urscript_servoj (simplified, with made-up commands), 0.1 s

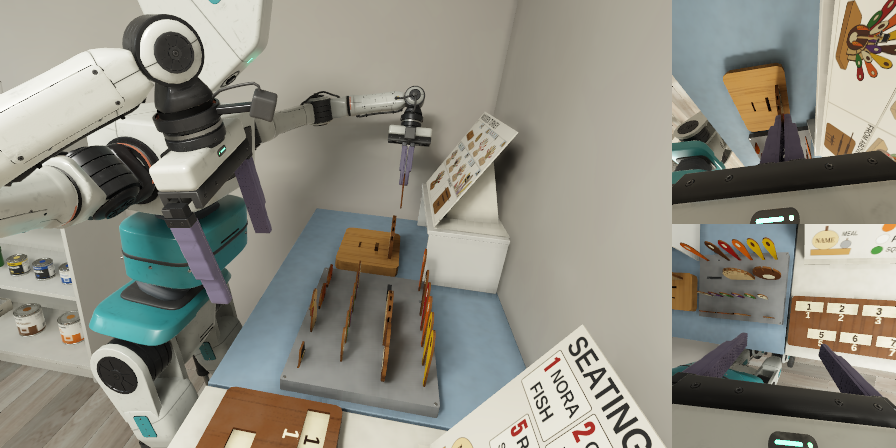R joints 135 83 -93 125 -57 102 -129, 314 -294 280, 17 26 -95, 3 -97 -25, 128. L joints 110 67 -100 61 -64 101 -89, 477 474 194, 3 -39 -92, 100 6 0, 3. Torso joints 379. Base. Camera 529 -724 531, -19 90 -39, 97 24 7
right: servoj([2.3530, 1.4454, -1.6280, 2.1792, -0.9970, 1.7724, -2.2579])
right: rq_move(0)
left: servoj([1.9247, 1.1770, -1.7538, 1.0683, -1.1173, 1.7658, -1.5456])
left: rq_move(249)
set_torso([0.379])
set_base([0.000, 0.000, 0.0000])

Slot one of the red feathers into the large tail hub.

right: servoj([2.3536, 1.4434, -1.6273, 2.1772, -0.9956, 1.7736, -2.2573])
left: servoj([1.8532, 1.1724, -1.7541, 0.8811, -1.1173, 1.7858, -1.7334])
left: rq_move(255)
set_base([0.000, 0.000, -0.0002])
